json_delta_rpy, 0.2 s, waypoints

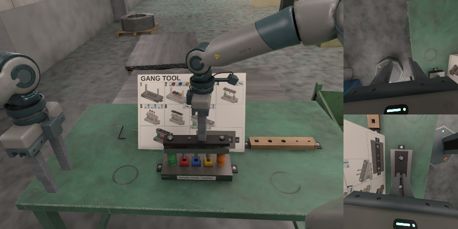R 601 -25 1014, 0 0 -100, -89 46 0, 8. L 486 379 1087, 0 1 -100, 94 -35 0, 57. Base. Camera 45 193 1485, 82 -18 -54, -26 -96 -7

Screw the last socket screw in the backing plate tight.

{"right": {"position": {"x": 0.3, "y": 0.2, "z": -0.7}, "rotation": {"roll": 0.1, "pitch": 0.0, "yaw": 0.5}, "grip": 0.15}, "left": {"position": {"x": 0.0, "y": 0.1, "z": -0.1}}, "base": {"forward": 0.1, "left": -0.1, "turn_left": 0.0}}
